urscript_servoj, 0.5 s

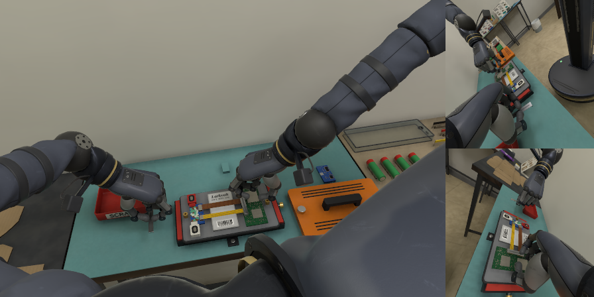R joints 98 26 -132 112 34 -24 68, 450 -11 49, 1 3 -100, 52 85 3, 8, tips 17 31 106, 18 63 107, 6 43 74, -10 40 66, -22 39 60. L joints 81 49 -105 85 126 -61 -89, 489 210 47, 0 0 -100, 31 95 0, 0, tips 17 -36 106, 19 -54 108, 7 -44 68, -10 -41 60, -22 -41 54. Torso joints 754. Base. Camera 19 194 608, 72 -24 -65, -36 -93 -6
servoj([1.7118, 0.4457, -2.3017, 1.9606, 0.5938, -0.4164, 1.1881]) # right
rq_move(235) # right
set_thumb([0.017, 0.031, 0.106]) # right
set_index([0.018, 0.063, 0.107]) # right
set_middle([0.006, 0.043, 0.074]) # right
set_ring([-0.010, 0.040, 0.066]) # right
set_little([-0.022, 0.039, 0.060]) # right
servoj([1.4060, 0.8610, -1.8302, 1.4841, 2.2023, -1.0593, -1.5551]) # left
rq_move(255) # left
set_thumb([0.017, -0.036, 0.106]) # left
set_index([0.019, -0.054, 0.108]) # left
set_middle([0.007, -0.044, 0.068]) # left
set_ring([-0.010, -0.041, 0.060]) # left
set_little([-0.022, -0.041, 0.054]) # left
set_torso([0.754])
set_base([0.000, 0.000, 0.0000])

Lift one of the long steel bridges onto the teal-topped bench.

servoj([1.8142, 0.2397, -2.4945, 1.7734, 0.6756, -0.0094, 1.0315]) # right
set_thumb([0.017, 0.030, 0.106]) # right
set_index([0.018, 0.063, 0.108]) # right
set_middle([0.006, 0.044, 0.075]) # right
set_ring([-0.010, 0.040, 0.067]) # right
set_little([-0.021, 0.039, 0.060]) # right
servoj([1.3336, 0.9420, -1.8428, 1.3690, 2.2219, -1.0474, -1.6827]) # left
set_thumb([0.018, -0.038, 0.105]) # left
set_index([0.020, -0.052, 0.106]) # left
set_middle([0.007, -0.044, 0.067]) # left
set_little([-0.021, -0.040, 0.054]) # left
set_torso([0.752])
